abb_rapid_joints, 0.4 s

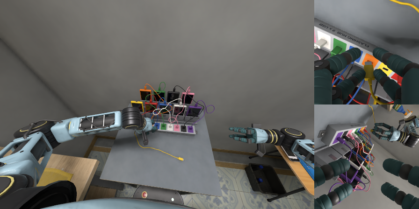R joints 11 72 -33 79 156 -82 -149, 410 -312 148, 9 97 -21, -58 22 78, 37, tips 19 -27 111, 19 27 111, -19 27 111, -19 -27 111. L joints 50 47 -72 129 44 -80 7, 409 88 101, 34 -19 -92, -30 91 -30, 15, tips 19 16 131, 19 -15 131, -19 -9 132, -19 18 134. Torso joints 745. Base. Camera 131 9 623, 66 8 -75, 13 -99 0
T_ROB_R: MoveAbsJ [11.3,72.4,-33.0,79.1,156.2,-81.5,-149.2], vmax, fine, tool0;
T_ROB_R: g_MoveTo 37.2;
T_ROB_R: Set_thumb [18.6,-26.8,111.3];
T_ROB_R: Set_index [18.6,26.6,110.9];
T_ROB_R: Set_middle [-18.6,26.8,111.1];
T_ROB_R: Set_ring [-18.6,-26.8,111.1];
T_ROB_L: MoveAbsJ [49.5,47.2,-72.0,128.6,44.5,-80.2,6.6], vmax, fine, tool0;
T_ROB_L: g_MoveTo 15.0;
T_ROB_L: Set_thumb [19.0,15.8,131.1];
T_ROB_L: Set_index [18.6,-15.4,131.0];
T_ROB_L: Set_middle [-18.6,-8.8,132.3];
T_ROB_L: Set_ring [-18.6,18.0,133.9];
Set_torso [744.6];
Set_base [0.0,0.0,0.0];

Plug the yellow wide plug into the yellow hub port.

T_ROB_R: MoveAbsJ [11.2,72.5,-33.0,79.2,156.3,-81.5,-149.2], vmax, fine, tool0;
T_ROB_R: g_MoveTo 37.0;
T_ROB_R: Set_thumb [18.6,-26.7,110.9];
T_ROB_R: Set_index [18.6,27.1,111.0];
T_ROB_R: Set_middle [-18.6,27.3,111.1];
T_ROB_R: Set_ring [-18.6,-27.2,111.2];
T_ROB_L: MoveAbsJ [56.4,43.9,-78.8,118.2,44.5,-86.2,-16.6], vmax, fine, tool0;
T_ROB_L: Set_middle [-18.6,8.4,124.5];
T_ROB_L: Set_ring [-18.6,2.7,129.0];
